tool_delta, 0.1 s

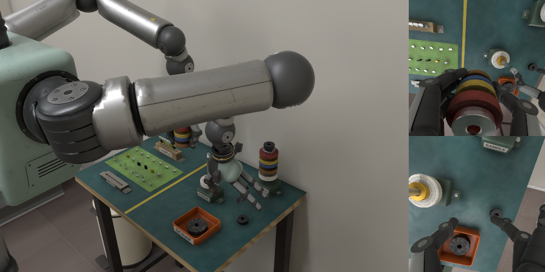R 37 705 887, 8 99 13, 89 -1 -46, 58, tips 0 -43 145, 23 103 129, 0 32 147, -23 103 129. L -86 592 1019, -2 100 0, 73 1 -68, 51, tips 0 33 145, 23 -25 146, 0 -36 147, -23 -27 146. Base. Camera 1530, -2 50 87, 100 5 0

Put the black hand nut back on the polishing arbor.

R492526509502491485489t500509500i500499500m500498500r500500500 L514548498500501500485t500470490i500513496m500521496r500516495 B500500500
